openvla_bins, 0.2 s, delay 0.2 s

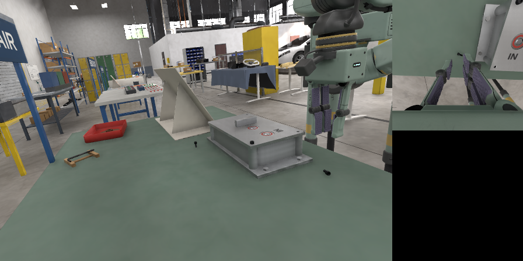R 272 -8 444, 12 94 31, -37 -24 90, 24. Base. Camera 1139, -12 -94 -30

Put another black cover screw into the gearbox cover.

131 143 133 119 57 105 51 128 128 128
